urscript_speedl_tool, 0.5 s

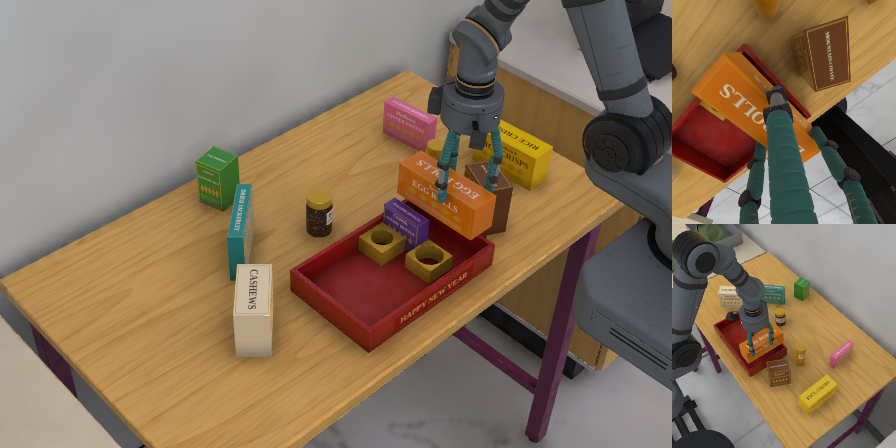R 239 1059 1322, -1 100 -1, 73 1 69, 81. Base. Camera 1216, 1 66 75, 100 -2 0

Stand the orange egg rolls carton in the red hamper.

speedl(in_tool([-0.002, -0.004, 0.020, 0.00, 0.01, 0.00]), a=5)
rq_move(97)
set_base([0.000, 0.000, 0.000])
